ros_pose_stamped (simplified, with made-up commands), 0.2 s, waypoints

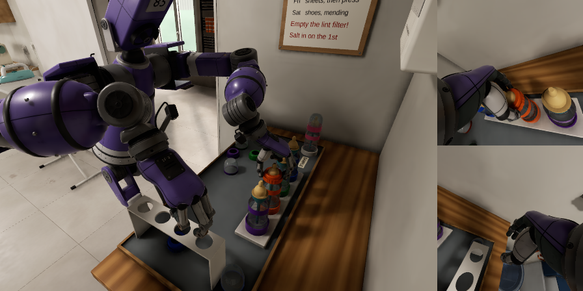R 526 -317 1142, 1 1 -100, 99 -17 0, 42, tips 15 18 124, 24 75 125, 7 75 125, -10 40 66. L 572 5 1042, 0 1 -100, -88 -48 0, 51, tips 15 -12 124, 23 -78 125, 6 -78 125, -10 -43 56. Base. Camera 733 -527 1477, -47 71 -53, 84 54 -2
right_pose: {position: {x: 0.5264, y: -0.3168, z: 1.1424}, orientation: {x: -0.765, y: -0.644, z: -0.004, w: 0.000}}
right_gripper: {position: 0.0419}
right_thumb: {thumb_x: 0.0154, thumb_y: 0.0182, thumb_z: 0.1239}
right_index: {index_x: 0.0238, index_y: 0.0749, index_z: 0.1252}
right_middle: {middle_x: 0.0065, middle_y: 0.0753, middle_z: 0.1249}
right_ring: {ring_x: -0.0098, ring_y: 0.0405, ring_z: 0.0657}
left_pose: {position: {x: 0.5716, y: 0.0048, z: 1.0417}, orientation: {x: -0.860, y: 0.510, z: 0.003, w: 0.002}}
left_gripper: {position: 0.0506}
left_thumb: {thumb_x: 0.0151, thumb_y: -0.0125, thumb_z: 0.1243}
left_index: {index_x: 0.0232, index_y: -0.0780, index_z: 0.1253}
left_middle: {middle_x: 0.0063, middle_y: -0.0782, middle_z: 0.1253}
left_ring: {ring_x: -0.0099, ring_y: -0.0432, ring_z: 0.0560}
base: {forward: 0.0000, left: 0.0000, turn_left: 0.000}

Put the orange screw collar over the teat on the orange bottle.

right_pose: {position: {x: 0.5273, y: -0.3164, z: 1.1423}, orientation: {x: -0.765, y: -0.644, z: -0.003, w: 0.000}}
right_thumb: {thumb_x: 0.0154, thumb_y: 0.0179, thumb_z: 0.1239}
right_index: {index_x: 0.0238, index_y: 0.0746, index_z: 0.1254}
right_middle: {middle_x: 0.0065, middle_y: 0.0756, middle_z: 0.1247}
right_ring: {ring_x: -0.0098, ring_y: 0.0404, ring_z: 0.0658}
left_pose: {position: {x: 0.5715, y: 0.0049, z: 1.0387}, orientation: {x: -0.720, y: 0.694, z: 0.003, w: 0.003}}
left_gripper: {position: 0.0356}
left_thumb: {thumb_x: 0.0165, thumb_y: -0.0362, thumb_z: 0.1207}
left_index: {index_x: 0.0220, index_y: -0.0671, index_z: 0.1239}
left_middle: {middle_x: 0.0066, middle_y: -0.0672, middle_z: 0.1231}
left_ring: {ring_x: -0.0099, ring_y: -0.0433, ring_z: 0.0560}
base: {forward: -0.0001, left: 0.0001, turn_left: 0.000}
